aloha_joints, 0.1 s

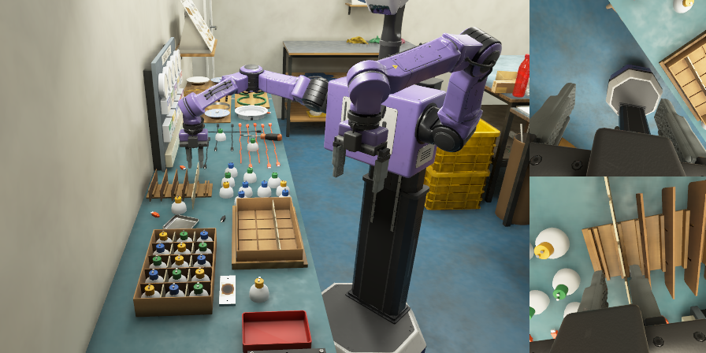R joints 126 83 49 100 -55 -102 -1, 458 -470 113, 0 0 -100, 75 -66 0, 29. L joints 156 15 17 81 8 -96 43, 536 242 339, 0 0 -100, 0 -100 0, 94. Torso joints 737. Base. Camera 1312 730 778, -63 -64 -44, -71 70 1
[2.729, 0.264, 0.294, 1.419, 0.147, -1.668, 0.747, 1.00, 2.204, 1.444, 0.859, 1.743, -0.952, -1.783, -0.026, 0.30, 0.737, 0.000, 0.000, 0.000]

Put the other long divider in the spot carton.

[2.729, 0.264, 0.294, 1.419, 0.146, -1.668, 0.747, 1.00, 2.205, 1.448, 0.857, 1.727, -0.959, -1.787, -0.041, 0.30, 0.737, 0.000, 0.000, 0.000]
